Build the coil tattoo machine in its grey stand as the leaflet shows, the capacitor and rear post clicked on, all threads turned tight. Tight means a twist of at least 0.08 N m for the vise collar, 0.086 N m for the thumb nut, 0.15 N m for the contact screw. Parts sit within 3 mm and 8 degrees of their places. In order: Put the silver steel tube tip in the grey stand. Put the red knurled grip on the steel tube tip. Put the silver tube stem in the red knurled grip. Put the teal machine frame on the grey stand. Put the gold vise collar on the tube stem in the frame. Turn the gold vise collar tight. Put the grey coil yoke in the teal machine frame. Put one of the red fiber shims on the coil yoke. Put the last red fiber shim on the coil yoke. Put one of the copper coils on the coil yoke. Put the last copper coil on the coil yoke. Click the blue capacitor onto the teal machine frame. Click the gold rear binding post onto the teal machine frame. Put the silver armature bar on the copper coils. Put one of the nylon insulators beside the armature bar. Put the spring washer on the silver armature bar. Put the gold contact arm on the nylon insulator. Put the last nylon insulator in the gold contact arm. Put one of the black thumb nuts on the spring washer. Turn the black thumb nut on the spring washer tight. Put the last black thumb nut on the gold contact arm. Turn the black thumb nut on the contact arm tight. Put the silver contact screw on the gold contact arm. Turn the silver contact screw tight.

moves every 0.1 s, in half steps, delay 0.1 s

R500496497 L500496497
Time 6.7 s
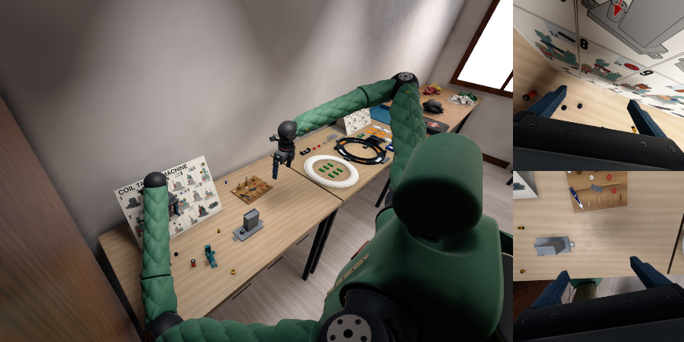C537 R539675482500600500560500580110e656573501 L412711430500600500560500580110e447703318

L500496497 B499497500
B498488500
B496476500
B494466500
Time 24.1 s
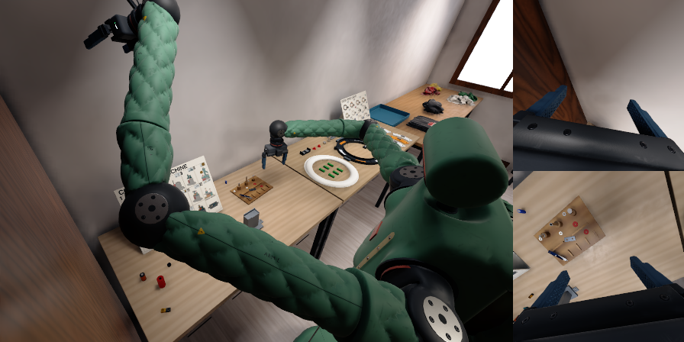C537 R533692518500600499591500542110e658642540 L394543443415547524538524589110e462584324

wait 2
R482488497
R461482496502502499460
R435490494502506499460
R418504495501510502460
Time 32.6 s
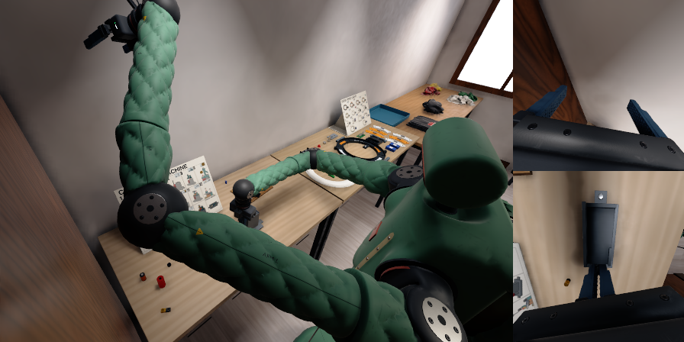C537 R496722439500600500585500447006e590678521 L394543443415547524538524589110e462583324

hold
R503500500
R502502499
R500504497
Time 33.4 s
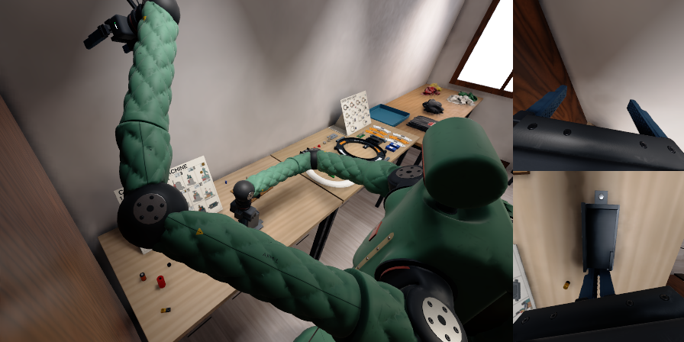C537 R496724439500600500585500447006e590679521 L394543443415547524538524589110e462583324

R502510496
R503508497
R502508499
R500508497
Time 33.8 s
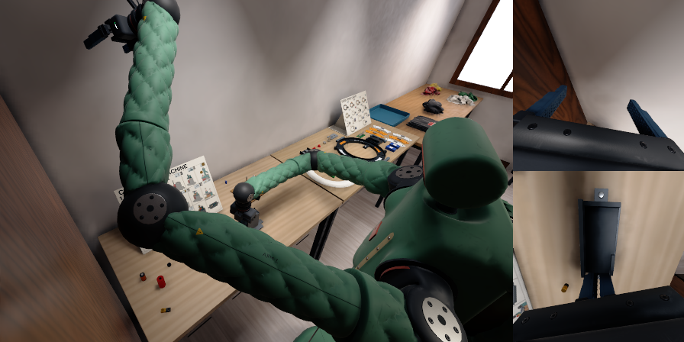C537 R496727439500600500585500447006e591680521 L394543443415547524538524589110e462583324

R500506497
hold
hold
hold
R500498497500500500512
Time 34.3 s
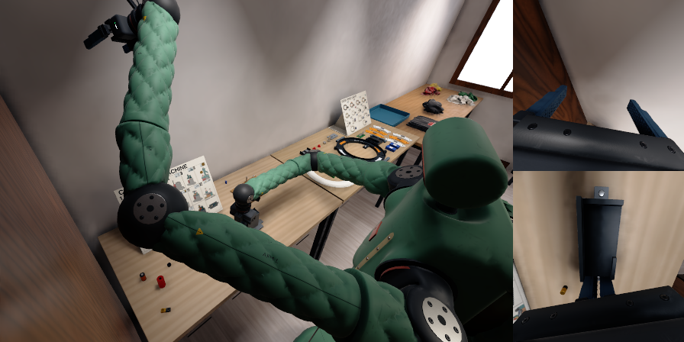C537 R496728439500600500585500447006e591681521 L394543443415547524538524589110e462583324

hold
hold
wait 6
R502490499
R502484499
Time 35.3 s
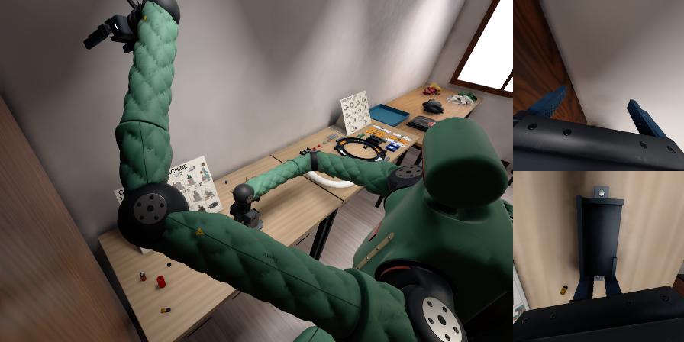C537 R496728439500600500585500447018e591681521 L394543443415547524538524589110e462583324

R500478497
R502474496
R501472494
R495474488
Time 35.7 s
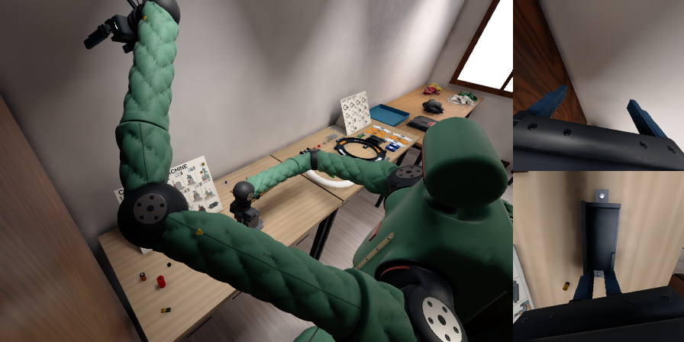C537 R496724439500600500585500447018e591679521 L394543443415547524538524589110e462583324

R478470474
R460464458503502500500
R440466443
R429472432500502500500
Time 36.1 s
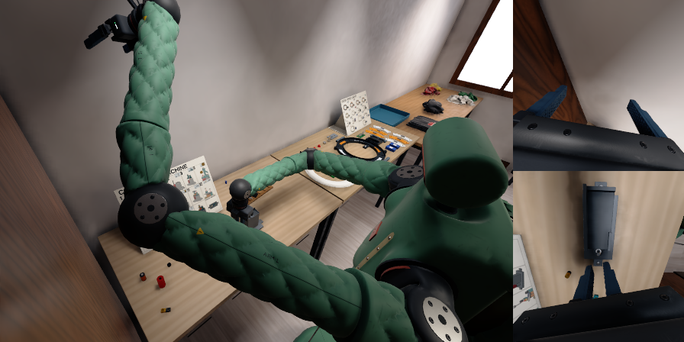C537 R491718434500600501584500446018e583678518 L395542443415546524538524589110e462583324

R422476427
R422482427500504500522
R419486427
R422490430500502503500
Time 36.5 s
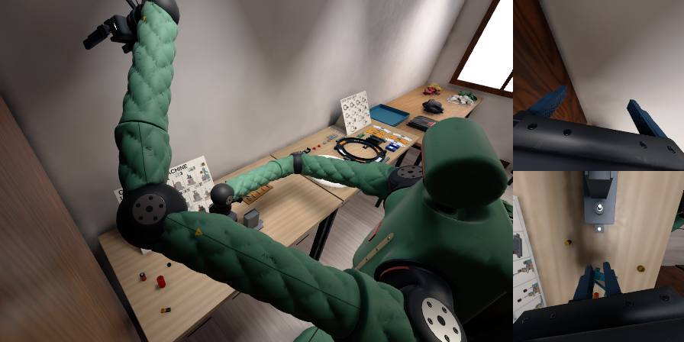C537 R474714419501600501583499445025e563677505 L394543443415547524538524589110e462583324

R422494430500504503500
R423498431
R422500430498502501500
R419502429500504503500
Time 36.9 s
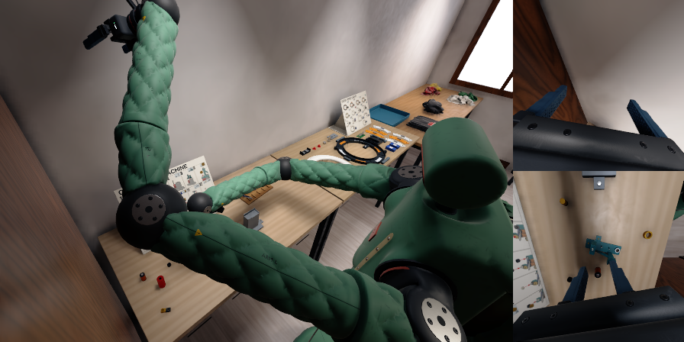C537 R457713404501600501582500443040e546675490 L394543443415547524538524590110e462583324

R420506431
R421510433500502503500
R423514434498502501500
R427518436500502503500
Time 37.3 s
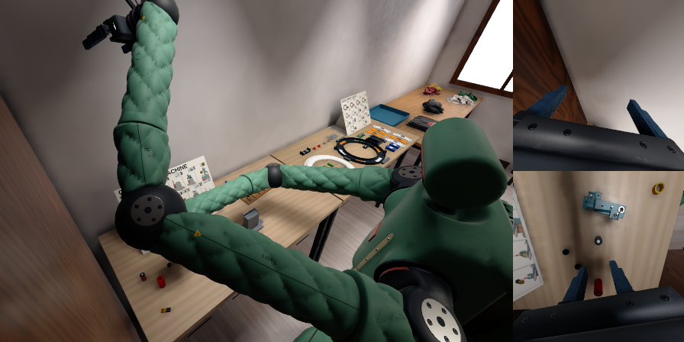C537 R438715388501600500581500441040e532673472 L394543442415547524538524590110e462583324

R437524445500502503500e459506409
R451526460
R468524474
R482518484
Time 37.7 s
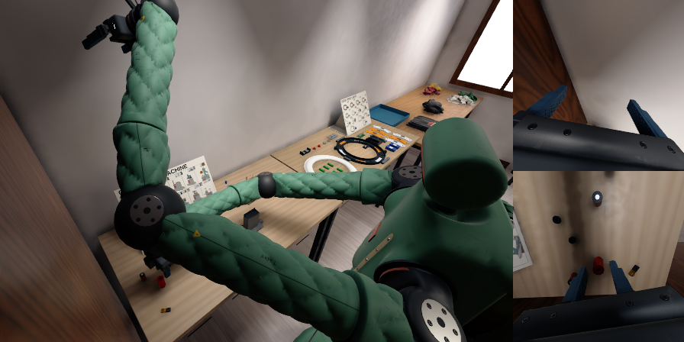C537 R424720376501600500580499440040e523673454 L394543442415547524538524590110e462583325

R491512492
R497506497
hold
hold
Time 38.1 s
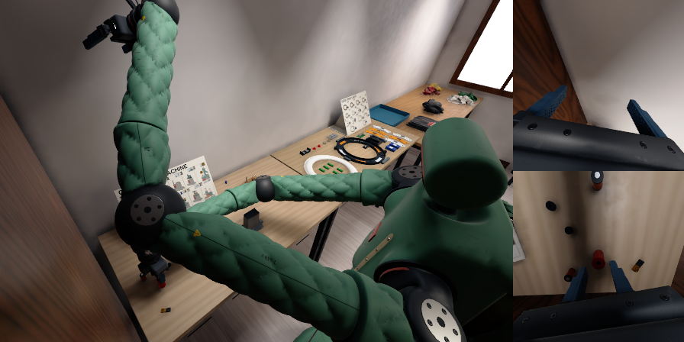C537 R421724373500600500580500440040e522673450 L394543443415547524538524590110e462583325

hold
hold
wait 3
R505496503
hold
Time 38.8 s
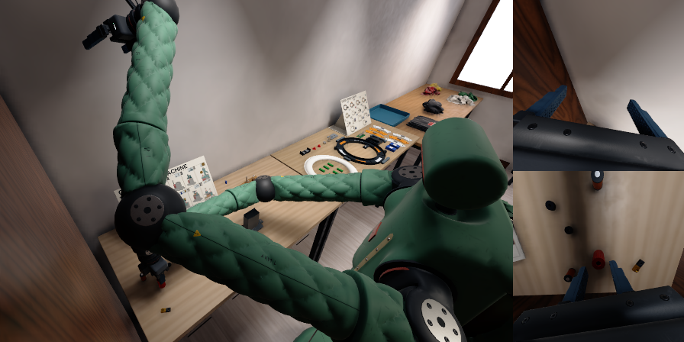C537 R421724373500600500580500440040e522673450 L394543442415547524538524590110e462583325

hold
R504496502
hold
hold
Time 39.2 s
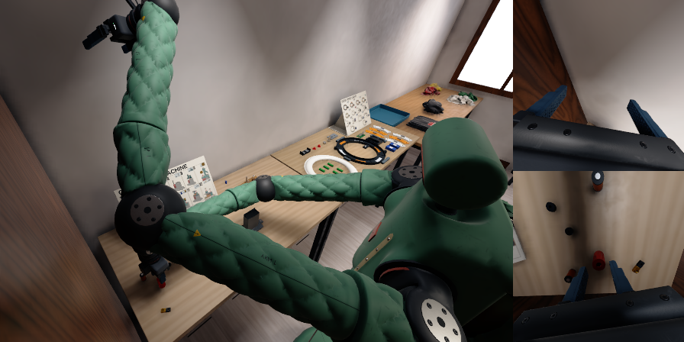C537 R421724374500600500580500440040e522673450 L394543442415547524538524590110e462583325

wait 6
R504496502
R507498502
R507510502
R504520502
R503522500
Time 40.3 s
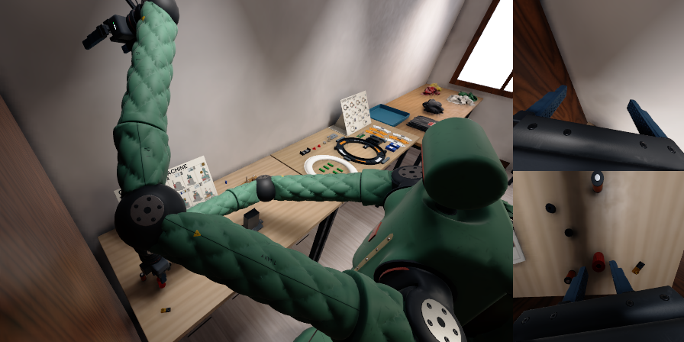C537 R422725374500600500580500440040e522674451 L394543442415547524538524590110e462583325

R503518500
R503512500
R503506500
R503502500
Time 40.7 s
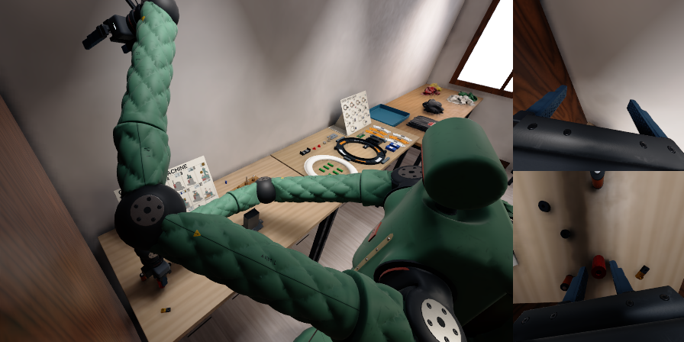C537 R421730374500600500580500440040e523676450 L394543442415547524538524590110e462583325

hold
R503496500500502500477
hold
hold
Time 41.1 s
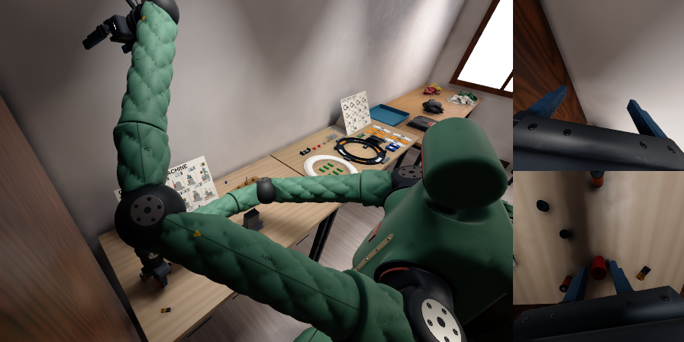C537 R421730374500600500580500439040e523676450 L394543442415547524538524590110e462583325

hold
hold
hold
R504486502500498500492
R507472505
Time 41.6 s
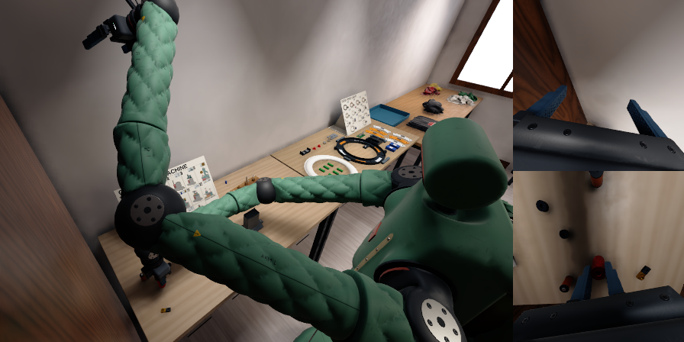C537 R421730374500600500579500439024e523676450 L394543442415547524538524590110e462583325

R520458515500502500500
R537450529
R556448547500502500500
R571452561500504500500e536504572
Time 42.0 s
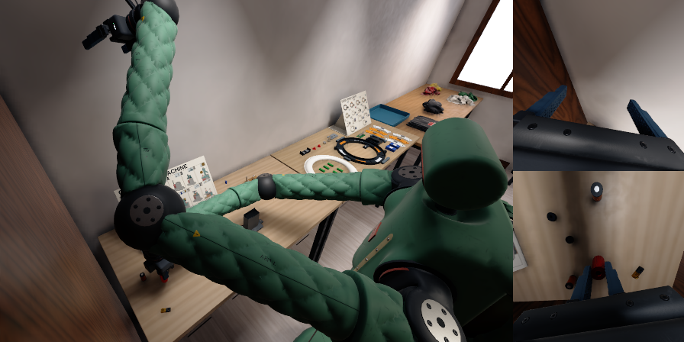C537 R425723377500600500579500439024e524674456 L394543442415547524538524590110e462583325

R577460566499506498500e544510575
R579466565499506498500e545512571
R580470566500506497500
R580476566500506497500
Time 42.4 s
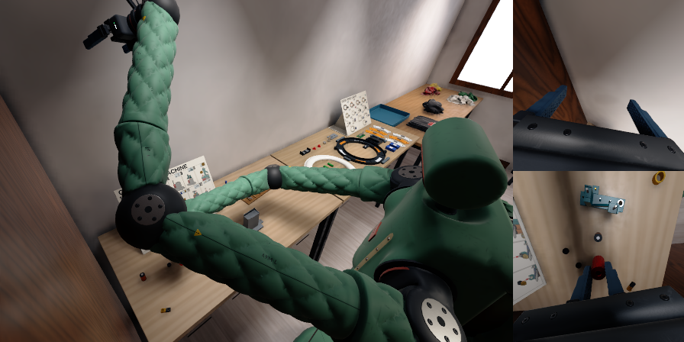C537 R441714391499600500577501436024e534675475 L394543443415547524538524589110e462583324

R581478568500508500500e557488580
R583482569500508500500e558470584
R584484571500506497500e565480579
R584488571500506497500e571498571
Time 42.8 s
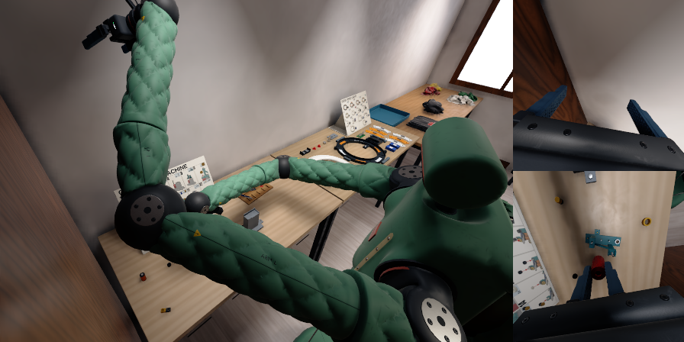C537 R458710406499600500573501432024e547672493 L394542442415547524538524590110e462583324

R581492568499506498500e573504564
R581494568499506498500
R581498568500506497500
R581502568502506499500
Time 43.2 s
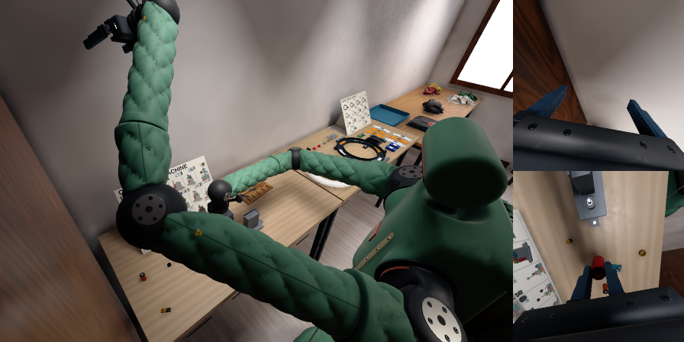C537 R476708421499600500570500429024e564671509 L394543443415547524538524589110e462583324

R573510561500504500500
R566516555499504498500
R550520539
R534522526
